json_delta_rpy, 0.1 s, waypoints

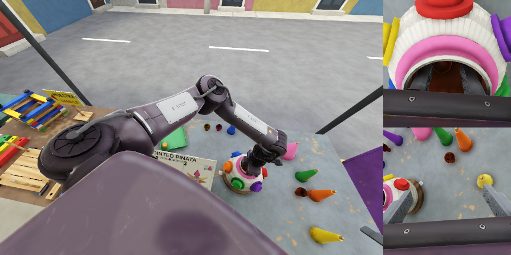R 398 -401 1089, 54 26 -80, -10 -92 -37, 110. L 460 -34 899, 0 0 -100, -92 -40 0, 42. Base. Head 40 54. Camera 111 43 1568, 45 38 -81, 64 -77 0

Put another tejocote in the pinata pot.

{"right": {"position": {"x": 0.1, "y": -0.1, "z": 0.0}, "rotation": {"roll": -0.1, "pitch": 0.0, "yaw": 0.0}}, "left": {"position": {"x": 0.2, "y": 0.0, "z": 0.8}, "rotation": {"roll": -0.2, "pitch": 0.1, "yaw": -0.2}}, "base": {"forward": 0.0, "left": 0.6, "turn_left": 0.0}}
